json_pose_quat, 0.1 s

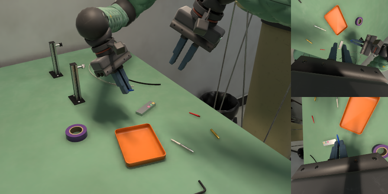R 715 -71 117, -24 35 -91, 96 23 -17, 5. L 670 93 249, 23 -34 -91, 33 -86 40, 16. Camera 1158 562 563, -54 -66 -53, -77 64 -1
{"right": {"position": [0.715, -0.071, 0.117], "rotation": [0.208, -0.619, -0.755, -0.061], "gripper": 0.005}, "left": {"position": [0.670, 0.093, 0.249], "rotation": [0.192, 0.960, 0.186, 0.083], "gripper": 0.016}}

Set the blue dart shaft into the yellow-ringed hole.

{"right": {"position": [0.728, -0.051, 0.146], "rotation": [0.291, -0.535, -0.785, -0.114], "gripper": 0.000}, "left": {"position": [0.694, 0.052, 0.246], "rotation": [0.267, 0.927, 0.244, 0.096]}}
